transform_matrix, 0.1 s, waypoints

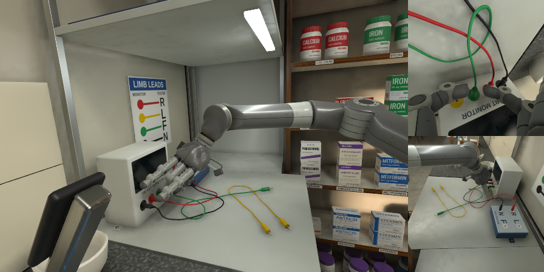R 616 486 56, 2 63 -78, -75 52 40, 24, tips 0 -24 157, 30 125 157, 0 23 160, -30 121 161. Base. Camera -29 563 352, 94 -29 -19, -30 -95 -6
matrix: -0.661 -0.751 0.018 0.616 -0.578 0.524 0.626 0.486 -0.480 0.403 -0.780 0.056; gripper: 0.024; thumb: 0.000 -0.024 0.157; index: 0.030 0.125 0.157; middle: 0.000 0.023 0.160; ring: -0.030 0.121 0.161
base: 0.000 0.000 0.000

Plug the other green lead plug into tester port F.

matrix: -0.661 -0.751 0.018 0.607 -0.578 0.523 0.626 0.448 -0.479 0.403 -0.780 0.087; gripper: 0.026; thumb: 0.000 -0.025 0.157; middle: 0.000 0.024 0.160; ring: -0.030 0.124 0.158
